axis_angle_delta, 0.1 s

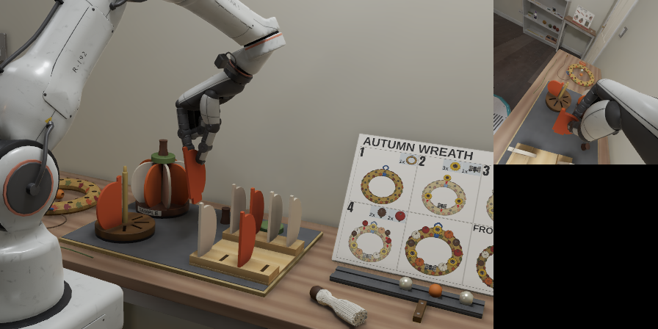R 629 46 1014, -14 -5 -99, 12 99 -7, 0, tips 21 56 176, 23 77 178, 9 64 89, -15 61 79, -31 59 72. Base. Camera -471 -625 1365, 86 43 -27, 46 -89 5

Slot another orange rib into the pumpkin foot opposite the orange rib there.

position: 0.3 4.8 -1.8; rotation: 0.46 0.38 -0.81 4.3; thumb: 0.2 1.4 -0.5; index: 0.3 -1.4 -0.6; middle: 0.0 0.0 0.0; ring: 0.0 0.1 0.0; little: 0.1 -0.1 0.1
base: 0.0 0.0 0.0
